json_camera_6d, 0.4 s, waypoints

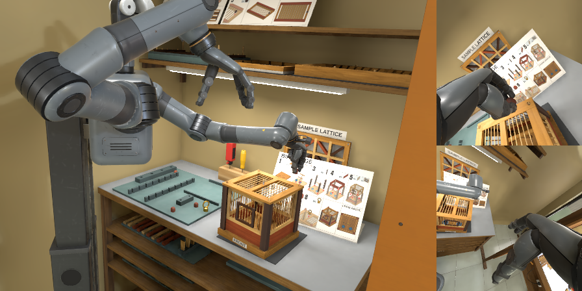R 13 -110 880, -6 96 29, 98 -1 22, 96, tips 17 -13 122, 29 106 123, 6 107 125, -18 107 121. L 305 90 1369, -5 95 31, -59 22 -77, 11, tips 17 -32 123, 25 -59 125, 6 -61 124, -14 -42 56. Camera 1588, 6 -96 -29
{"right": {"position": [0.013, -0.110, 0.880], "rotation": [-0.212, -0.292, 0.933, 0.976, -0.009, 0.218], "gripper": 0.096, "thumb": [0.017, -0.013, 0.122], "index": [0.029, 0.106, 0.123], "middle": [0.006, 0.107, 0.125], "ring": [-0.018, 0.107, 0.121]}, "left": {"position": [0.305, 0.090, 1.369], "rotation": [0.804, 0.223, -0.552, -0.593, 0.222, -0.774], "gripper": 0.011, "thumb": [0.017, -0.032, 0.123], "index": [0.025, -0.059, 0.125], "middle": [0.006, -0.061, 0.124], "ring": [-0.014, -0.042, 0.056]}}

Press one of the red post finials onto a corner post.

{"right": {"position": [0.013, -0.111, 0.882], "rotation": [-0.216, -0.292, 0.932, 0.975, -0.010, 0.223], "gripper": 0.096, "thumb": [0.017, -0.013, 0.122], "index": [0.029, 0.106, 0.124], "middle": [0.006, 0.107, 0.125], "ring": [-0.018, 0.107, 0.121]}, "left": {"position": [0.321, 0.120, 1.363], "rotation": [0.805, 0.210, -0.555, -0.593, 0.235, -0.770], "gripper": 0.000, "thumb": [0.018, -0.048, 0.119], "index": [0.024, -0.050, 0.122], "middle": [0.006, -0.055, 0.122], "ring": [-0.013, -0.042, 0.056]}}
